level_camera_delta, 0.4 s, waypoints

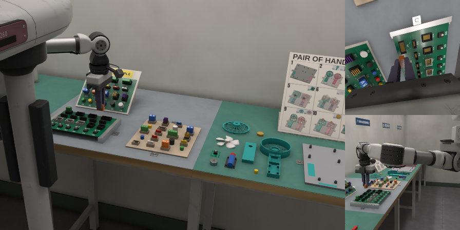R -233 550 1276, 0 100 0, -28 0 -96, 12. Camera 1427, 2 41 91, 100 -5 0

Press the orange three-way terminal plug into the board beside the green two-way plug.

R431508513500500500488
